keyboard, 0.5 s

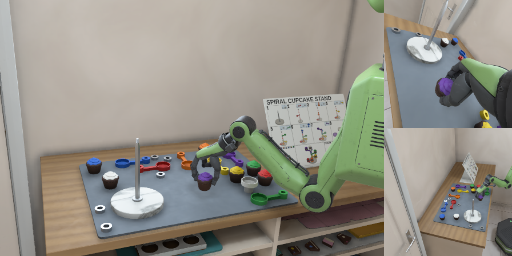R 72 580 1137, -1 100 0, -87 -1 48, 44, tips 15 16 124, 23 76 126, 7 75 125, -10 42 59. Base. Camera 671, 2 34 94, 100 -5 0

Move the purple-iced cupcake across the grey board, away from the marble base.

> d60 f17 s26 x15
